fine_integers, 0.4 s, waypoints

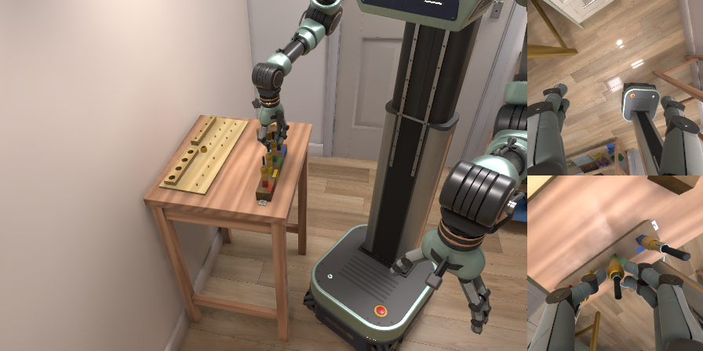R 235 -317 113, -4 0 -100, -100 4 4, 24, tips 0 -21 146, 12 20 147, -12 20 147. L 524 335 253, 0 0 -100, 0 -100 0, 126, tips 0 75 145, 12 -74 147, -12 -74 147. Base. Camera 972 410 850, -52 -56 -65, -69 72 -6
23451,-31680,11255,21570,-22465,-449,2412,0,-2124,14550,1151,2025,14650,-1152,1972,14665,52402,33471,25296,31407,-3,-33,12610,0,7515,14544,1152,-7409,14653,-1151,-7409,14653,0,0,0

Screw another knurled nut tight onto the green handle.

23560,-31768,11138,20203,-23760,-431,1318,0,-1624,14550,1151,1525,14650,-1152,1472,14665,52394,33460,25306,31407,-2,-17,12610,0,7516,14544,1152,-7410,14652,-1152,-7410,14652,0,-8,-3
